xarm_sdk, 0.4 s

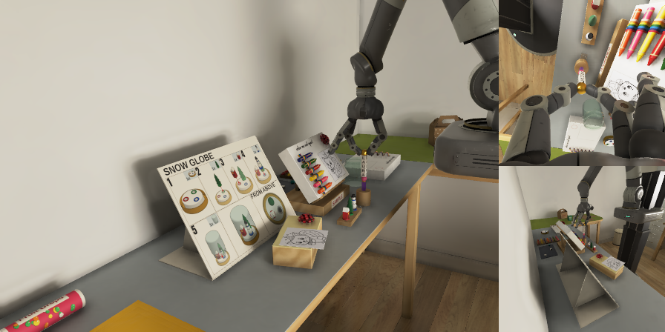R 424 -145 195, 0 0 -100, 98 20 0, 13, tips 0 -20 175, 30 104 173, 0 16 177, -30 104 172. Camera 4 1113 518, 56 -79 -27, -82 -56 -6
arm.set_servo_cartesian([423.9, -144.9, 195.3, 179.9, -0.2, 101.5])
arm.set_gripper_position(71)
arm.move_thumb(0.0, -19.8, 174.9)
arm.move_index(30.3, 103.6, 172.6)
arm.move_middle(0.0, 16.1, 177.2)
arm.move_ring(-30.3, 103.9, 172.2)

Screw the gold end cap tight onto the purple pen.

arm.set_servo_cartesian([423.6, -145.6, 195.2, 180.0, 0.0, 51.3])
arm.set_gripper_position(0)
arm.move_thumb(0.0, 3.5, 164.4)
arm.move_index(30.3, 101.2, 173.9)
arm.move_middle(0.0, -20.4, 157.5)
arm.move_ring(-30.3, 98.1, 175.6)
